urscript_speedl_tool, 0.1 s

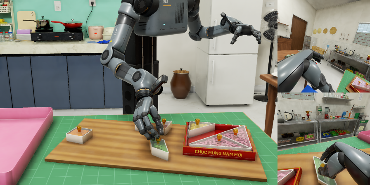R 61 434 998, 48 81 -32, -56 0 -83, 22, tips 17 27 124, 25 65 125, 6 67 125, -13 40 66. L 520 187 1569, -27 55 -79, -84 27 47, 96, tips 17 13 122, 29 -106 123, 6 -107 125, -18 -107 121. Base. Camera 512, 0 28 96, 100 1 0

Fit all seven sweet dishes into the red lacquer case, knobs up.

speedl(in_tool([-0.023, 0.001, 0.034, 0.00, 0.00, 0.00]), a=5) # right
rq_move(225) # right
set_thumb([0.000, 0.000, 0.000]) # right
set_index([-0.001, -0.014, 0.000]) # right
set_middle([0.000, -0.009, -0.001]) # right
set_ring([0.000, 0.000, 0.000]) # right
speedl(in_tool([0.000, 0.000, 0.000, 0.00, 0.00, 0.00]), a=5) # left
rq_move(0) # left
set_thumb([0.000, 0.000, 0.000]) # left
set_index([0.000, 0.000, 0.000]) # left
set_middle([0.000, 0.000, 0.000]) # left
set_ring([0.000, 0.000, 0.000]) # left
set_base([0.000, 0.000, 0.00])
